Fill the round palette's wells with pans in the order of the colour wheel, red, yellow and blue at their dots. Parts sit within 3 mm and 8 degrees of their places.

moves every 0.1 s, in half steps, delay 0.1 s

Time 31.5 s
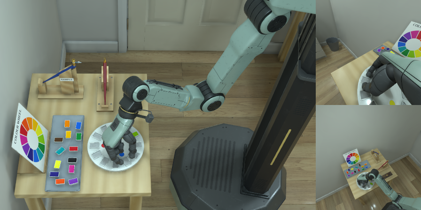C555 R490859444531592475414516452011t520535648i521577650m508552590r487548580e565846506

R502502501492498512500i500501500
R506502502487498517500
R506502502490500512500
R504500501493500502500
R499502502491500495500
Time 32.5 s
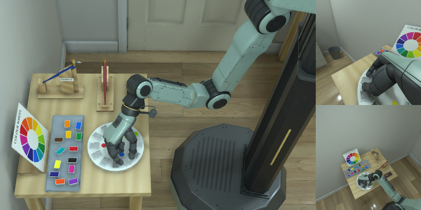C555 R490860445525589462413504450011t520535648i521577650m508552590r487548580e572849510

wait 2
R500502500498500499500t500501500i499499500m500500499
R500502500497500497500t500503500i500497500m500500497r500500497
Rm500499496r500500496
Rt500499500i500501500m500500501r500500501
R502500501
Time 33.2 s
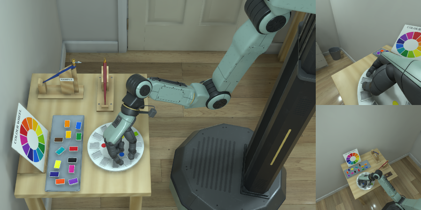C555 R490859444526588461413503450009t520536648i521576650m508552588r487549578e572849510

R502498501
R500494500i499501500
R500486500
R500478500
R498474499
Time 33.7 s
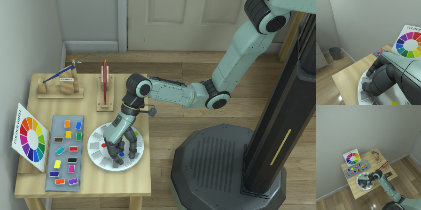C555 R490858445526588461413504450011t519535648i520578650m508552590r486549580e571849510

R488480499498508499500
R472486496496514501500
R452492495492520500500
R433496494490526499500
R415498491490528499500
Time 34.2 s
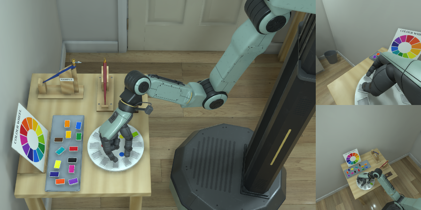C555 R484853444522587456409502459011t519535648i520578650m508552590r486549580e568848509

R404498488492528500500
R400502487491528502500
R402504487491530502500
R416508489489530501500
R432512492489528501500
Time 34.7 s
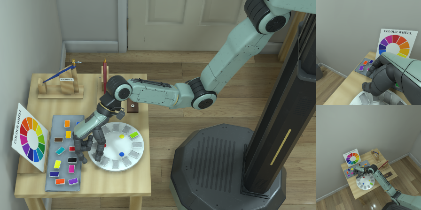C555 R461853441512583445402501481011t519535648i520578650m508552590r486549580e556843506

R452512493493522502500
R470510496496516501500
R486506498498510501500
hold
hold
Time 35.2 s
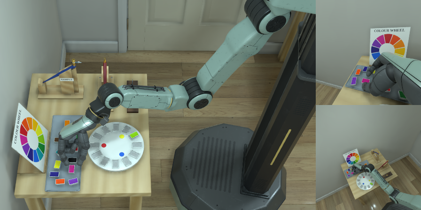C555 R446856438500578438400501500011t519535648i520578650m508552590r486549580e553841504

hold
hold
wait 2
R494508492
R487518486
R491524489
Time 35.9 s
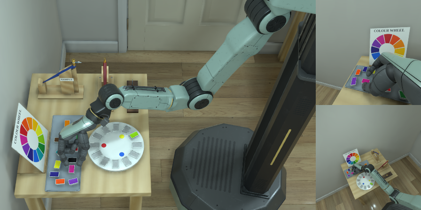C555 R445857438499578438400500501011t519535648i520578650m508552590r486549580e553841504

R497524495
R500518500
R500512500
hold
hold
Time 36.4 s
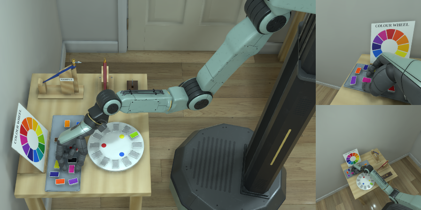C555 R444862436499578438400500501011t520535648i520578650m508552590r486549580e553841503

Rt499500500i500499500
Rt499504500i500495500
hold
Ri501495500
Rt499504500i501495500
Rt499501500i500498500
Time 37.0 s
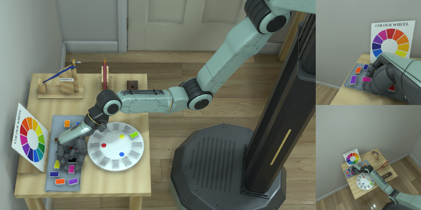C555 R444862436499578438400500501006t521537649i521574650m508552590r486549580e553841503

R500502500t499503499i500497499m500500497r500500497
R500496500m500500496r500500496
R500488500t499505499i501495499
R500478500t500505499m500500496r500500497
R500472500r500501497
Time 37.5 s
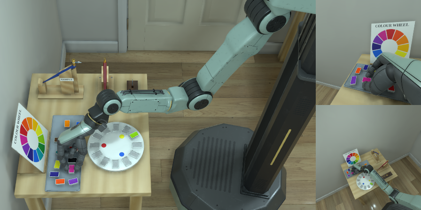C555 R444861436499578438400500501005t519538648i521572650m508552586r487549576e553841503

R504472501500508500500
R509478505501518496500
R516480509500526494500
R522480512500530494500
R527488514502532494500
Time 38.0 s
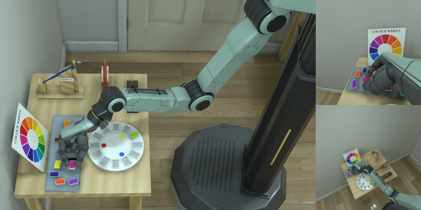C555 R446854437493578438401503514005t519538649i521572651m508553583r486550574e555841502

R529498516502534494500
R531500517500534494500t502505499m500500499
R531500517500534494500
R530500519502534494500
R531502517502534492500
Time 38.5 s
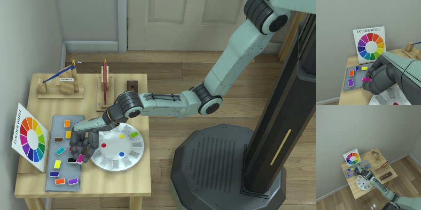C555 R453852442478579443411508544005t520538649i521572651m508553583r486550574e563845501

R531500517500534492500
R531500517502532494500
R531502517502532494500
R529506516500534494500
R525510513502534492500
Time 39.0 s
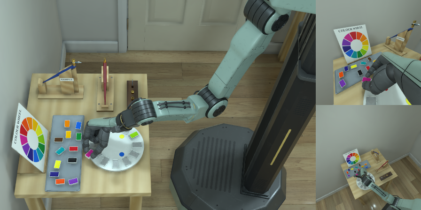C555 R460852447467581451427511568005t521538649i521572651m508553582r486550574e567846498

R520514510502532492500
R513512506502526494500
R509508505501518496500
hold
R502502501501502498500
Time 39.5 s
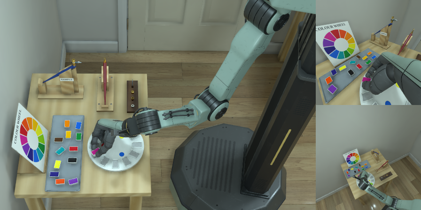C555 R465855451458583462451515586005t521538649i521572651m508553582r486550574e568845495

hold
hold
hold
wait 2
R499508502500502500500
R499518502500504500500
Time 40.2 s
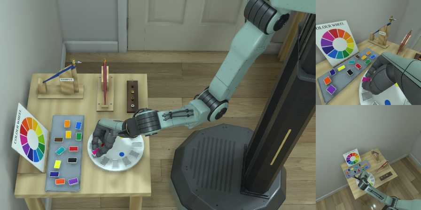C555 R466855451459583463452515587005t521538649i521572651m508553582r486550574e567845494

R499518502501504498500
R500510500
R499504502502500501500
R499502502503500503500
R502500499512498508500
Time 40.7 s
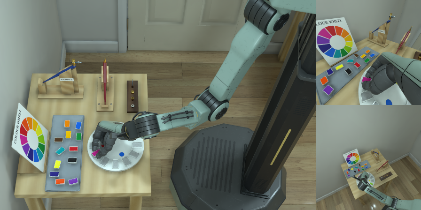C555 R465859451458584465454514588005t521538649i521572651m508553582r486550574e568845495

R504500495520498512500
R502502494511498511500
R499502498502500509500
R501504502495500509500
R503506503492500512500
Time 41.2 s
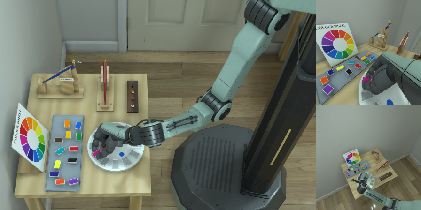C555 R466859451452583472453502588005t521538649i521572651m508553582r486550574e570846494

R501504502493500509500
R500502500497500503500
hold
hold
R500500500499500502500t501504499i500497499
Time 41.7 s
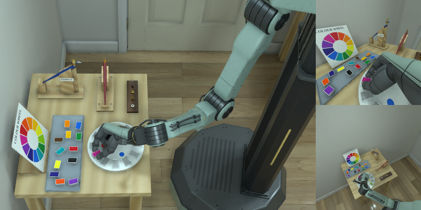C555 R466860451447578468452503588005t521538649i522572651m508553582r486550574e574847497

Rt500501500i500499500
R500502500498500501500t500499500i500501500
hold
R499500502t500499500i500501500
R498498499t500499500i500501500
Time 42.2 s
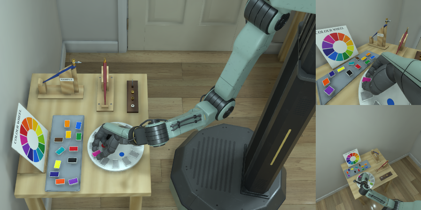C555 R466860451446577467452504588007t520537649i521573651m508553582r486550574e574848498

R498492499t500497500i499503500
R500486500t500495500i499506500m500500502r500500502
R502478501t499497500m500500503r500499504
R499474498t499500500r500499504
R490478483501504502500i500501500m500500503r500499503
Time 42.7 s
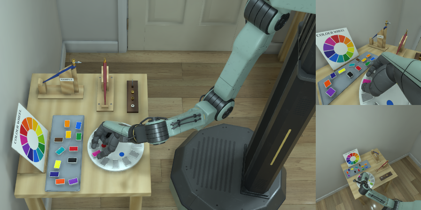C555 R466856451446577467452504588014t520532649i521578651m508553585r487549577e574847497

R481484464501510502500m500500503r500500502
R468490437501514502500t500501500
R458496418501516504500m500500502r500500501
R458502418501516504500m500500502
R462508425501514504500
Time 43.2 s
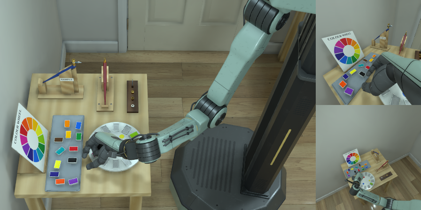C555 R459853438441576474461502592013t519534649i521579651m508552588r487549579e564840484

R469510438501512504500
R476510452499510502500
R484508469499506502500
R494504486
R499502498498500499500
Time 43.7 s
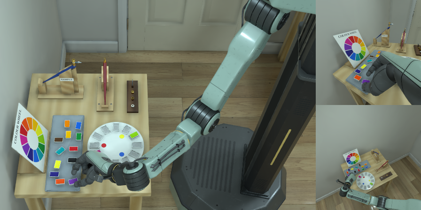C555 R450856423436574482472499596012t520534649i521579651m508552590r487548579e555828469

hold
R499498502500500500500
hold
R502500501
hold
hold
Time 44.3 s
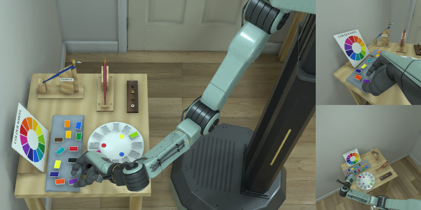C555 R450856423436574481472500596012t520534649i521579651m508552590r487548579e555828469

hold
R491510504
R484520506
R486524505
R495524503
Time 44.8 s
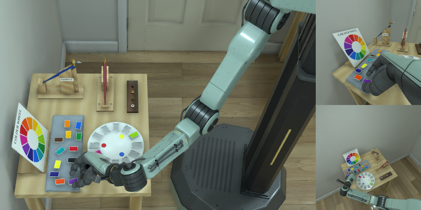C555 R449858423436574481472500596012t520534649i521579651m508552590r487548579e554828469

R499518502
R500512500
R500506500
hold
hold
hold
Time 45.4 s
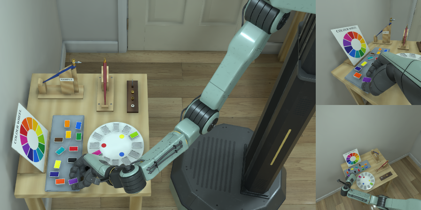C555 R448862424436574481472500596012t520534649i521579651m508552590r487548579e554828470

Rt499504500i500494500
Rt499505500i501493500
Rt499505500i501492500
Rt499506500i501492500
Rt499503499i500496499
Rt499505498i501495498m500500497r500500498
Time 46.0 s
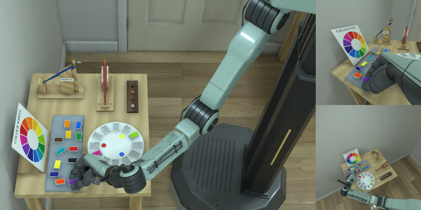C555 R448862424436574481472500596005t521538650i521572652m508552590r487548579e554828470

R500500500m500499496r500500496
R500492500
R500482500m500500496r500501497
R500474500
R503472505501496498500
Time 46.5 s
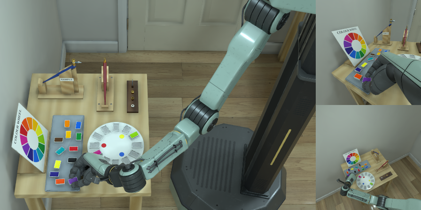C555 R448859424436574481472500596005t520538649i522571651m508552584r487549575e554828469

R508474510499488496500
R514478516497480495500
R522480525497472495500
R530484533498468493500t502504499i500496499m500500499r500500499
R537492539498468493500
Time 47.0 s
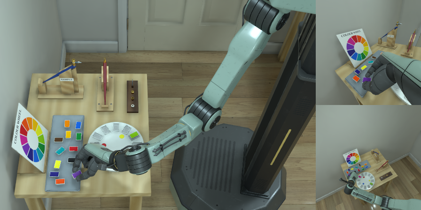C555 R451854427442576471458503591005t519538649i522571651m508552583r487549574e558834477

R541498540498468493500
R543500539498468493500
R541500540498468493500
R541504540498468493500
R536508537496468493500
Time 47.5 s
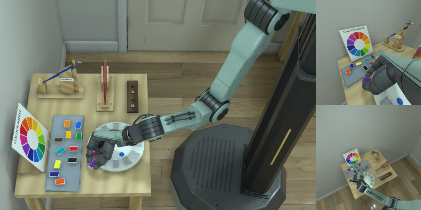C555 R465853438461579453430509571005t521537649i521571651m508552582r487549574e568845493

R529512531496468491500
R522514525498472493500
R514510516499480496500
R508506508499488498500
hold
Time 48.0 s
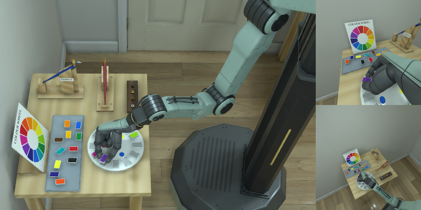C555 R472855444478580444416514553005t521537649i521571651m508552582r487549574e575849504

hold
hold
hold
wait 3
R502508501500502500500
R501516502501504498500
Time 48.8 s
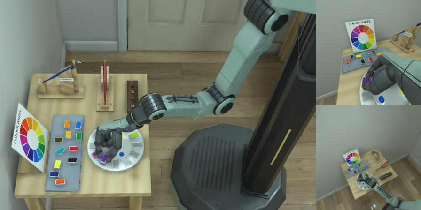C555 R472856444480580443415515551005t521537649i521571651m508552582r487549574e575849505

R499516502
R498510499
R498504499501500502500
R499500502503500505500
R502500501507500512500
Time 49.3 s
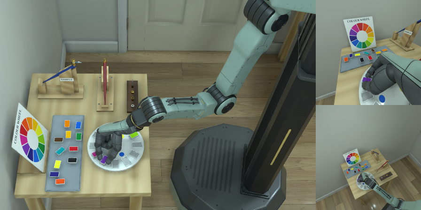C555 R472859445479580444416514552005t521537649i521571651m508552582r487549574e576849505

R505502497509498519500
R505502497506498516500
R501502498500500508500
R499504502490500506500
R501506502486500506500
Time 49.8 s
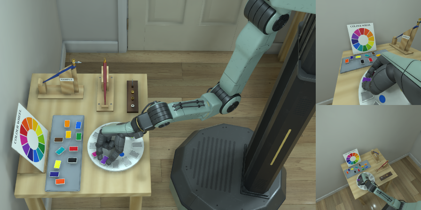C555 R472859444470579447415502552005t521537649i521571651m508552582r487549574e581851507

R503504503490500506500
hold
hold
R498500499
hold
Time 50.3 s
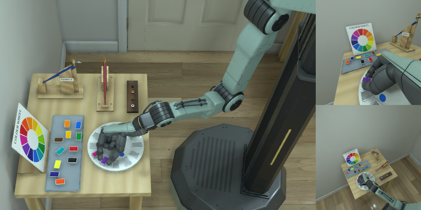C555 R472860444468575442414503552005t521537649i521571651m508552582r487549574e584852510

hold
R500500500498500501500t500502499i500498499
Rt500499500i500499500
R502500501498500501500i500501500
Ri500501500
R499500502t500499500i500501500
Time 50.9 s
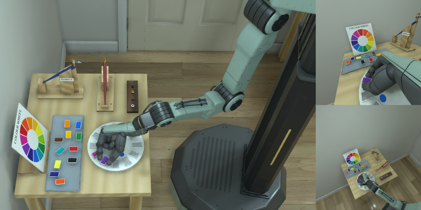C555 R472860444467574441414503552007t521536649i521572651m508552582r487549574e585852510

R499498502i500502500
R500492500t500496500i499504500
R500486500t500497500i499506500m500500502r500500502
R500480500t499499500i499504500m500499504r500499504
R499476502t499502500m500499504r500499505
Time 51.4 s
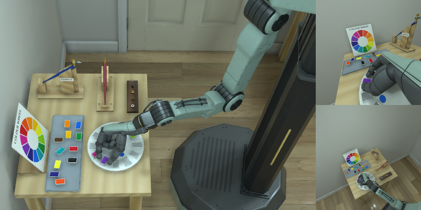C555 R472858445467573441414503552011t520533649i521575651m508552582r487549574e585852510

R491478510502494499500m500500503
R482484522504488499500m500500503r500500502
R470488541506482500500m500501502
R461492560509478498500m500501502
R451494574509476498500
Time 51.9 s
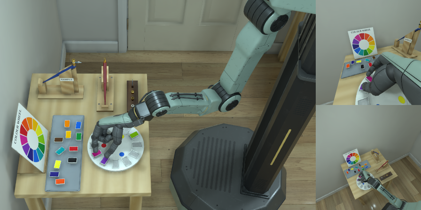C555 R469853450472576441410502544011t520535649i520578651m508552588r487548579e581851510

R442498582508476500500i500499499
R441502585508476500500
R442502584509478498500
R449504573509478498500
R459508559510478501500
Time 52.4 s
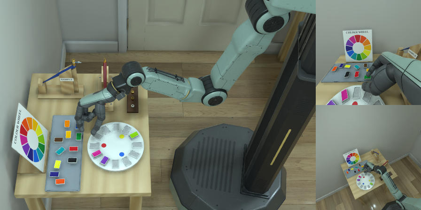C555 R456853469486580442403501525011t520535649i521577650m508553589r487548579e568848514

R472510542508482500500
R483508524504488499500
R493506511
R497502503502500501500
hold
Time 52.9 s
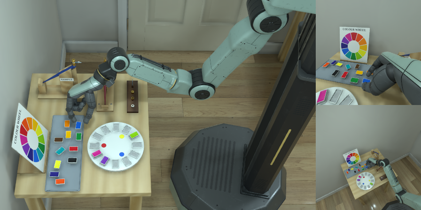C555 R448855482496583445400500508011t520535649i521577650m508553590r487548579e559845518

hold
hold
hold
hold
R493508494
R489518489
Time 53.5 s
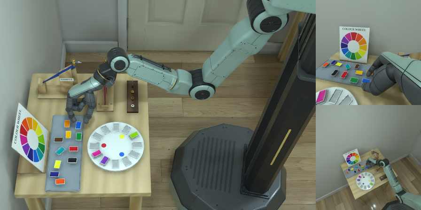C555 R447856482495584446400500509011t520535649i521577650m508553590r487548579e559845518

R490524491
R497524497
R501518498
R500512500
R500506500
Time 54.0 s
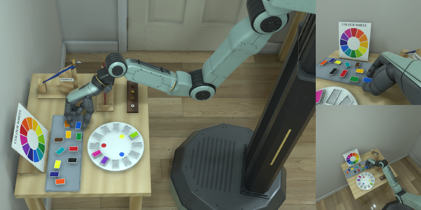C555 R446861480496584446400500508011t520535649i521577650m508553590r487548579e559845517

hold
hold
Rt500504500i500498501
Rt500506500i500496501
Ri501495500
Rt500505500i501493500
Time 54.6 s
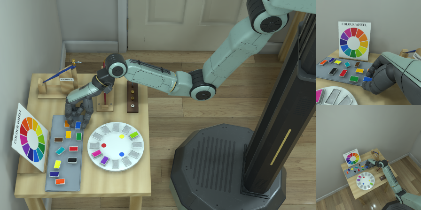C555 R446862480495584446400500509006t520539649i521575651m508553590r487548579e559845517

Rt500503499i501496499
Rt500505498i500494498m500500497r500500498
R500498500m500499496r500500497
R500490500r500500496
R500480500i501496499m500500496
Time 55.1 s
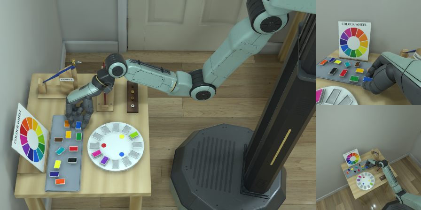C555 R446862480496584446400500509005t519539649i521573650m508553587r487548578e559845517

R500474500r500501497
R504472495500496500500
R514474487502490499500
R528476474503482497500
R544480460505478495500
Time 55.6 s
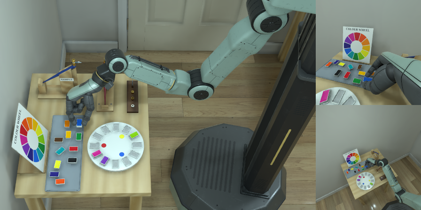C555 R448855478499584447400501503005t519539649i521573651m508553583r487549573e557844517

R559486450506476493500
R573494439506474493500
R579500433504474493500
R579502433504474493500
R579500433506472493500t502505499i500496499m500500499
